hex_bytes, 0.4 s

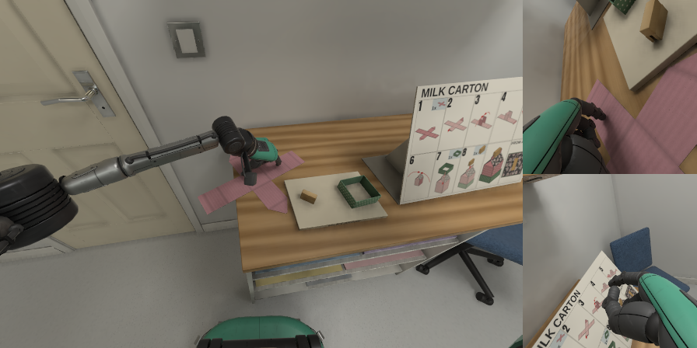R 459 87 274, -15 67 73, 97 -2 22, 0, tips 32 78 95, 29 110 121, 5 40 64, -10 38 59, -22 37 55. L 2 437 417, -15 94 30, -93 -3 -38, 72, tips 15 12 123, 14 -106 123, 6 -44 75, -10 -40 66, -21 -39 60. Base. Head -2 41. Camera 450, 0 74 67, 100 0 0

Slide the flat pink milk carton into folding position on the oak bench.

800800800800800800FFF8008008008008008008008008008008008008008008008027D87FA86F7FD96343480080080080682B809800800800800800800800800800800800800800800
